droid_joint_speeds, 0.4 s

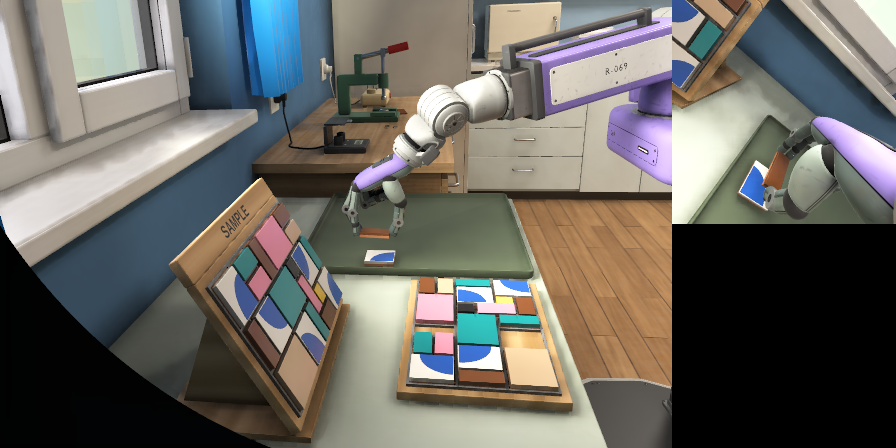R joints -23 80 21 -24 -49 40, 621 195 847, 2 -1 -100, 99 -11 2, 47, tips 15 15 122, 23 76 123, 6 76 123, -8 29 64, -17 31 56. Torso joints 630. Base. Camera 591 1180 1205, 9 -94 -33, -100 -8 -4

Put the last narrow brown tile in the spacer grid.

[-0.47, 0.01, 0.050, -0.33, -0.19, 0.56, 0.66, 0.000, 0.000, 0.000, 0.000, 0.000, 0.000, 0.000, 0.000, 0.000, 0.000, 0.000, 0.000, 0.000, 0.000, 0.000, 0.000, 0.000, 0.000, 0.000]
